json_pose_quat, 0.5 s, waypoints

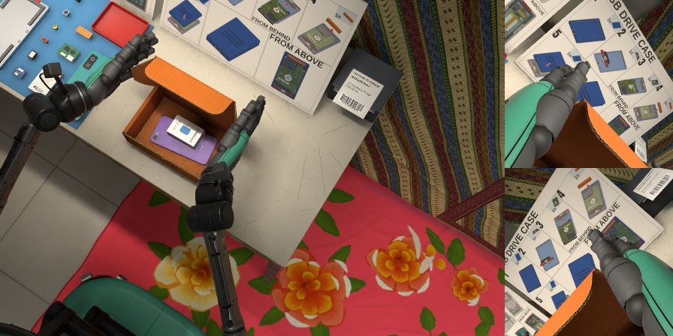R 608 32 200, 45 88 -15, 83 -48 -30, 29, tips 55 104 74, 27 144 97, 4 154 102, -18 146 96, -40 121 87. L 607 158 195, 46 -88 -14, -83 -48 29, 29, tips 56 -104 74, 27 -143 96, 4 -153 102, -18 -145 97, -41 -121 87. Base. Camera 312 -240 1237, 22 13 -97, 54 -84 1
{"right": {"position": [0.608, 0.032, 0.200], "rotation": [0.419, -0.701, -0.292, -0.498], "gripper": 0.029, "thumb": [0.055, 0.104, 0.074], "index": [0.027, 0.144, 0.097], "middle": [0.004, 0.154, 0.102], "ring": [-0.018, 0.146, 0.096], "little": [-0.040, 0.121, 0.087]}, "left": {"position": [0.607, 0.158, 0.195], "rotation": [0.418, 0.696, -0.294, 0.504], "gripper": 0.029, "thumb": [0.056, -0.104, 0.074], "index": [0.027, -0.143, 0.096], "middle": [0.004, -0.153, 0.102], "ring": [-0.018, -0.145, 0.097], "little": [-0.041, -0.121, 0.087]}, "base": [0.000, 0.000, 0.000]}

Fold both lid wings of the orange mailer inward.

{"right": {"position": [0.609, 0.034, 0.199], "rotation": [0.424, -0.697, -0.289, -0.500], "ring": [-0.018, 0.145, 0.097], "little": [-0.040, 0.122, 0.085]}, "left": {"position": [0.607, 0.156, 0.195], "rotation": [0.423, 0.693, -0.292, 0.505], "middle": [0.005, -0.153, 0.103], "ring": [-0.018, -0.144, 0.097], "little": [-0.040, -0.122, 0.086]}}
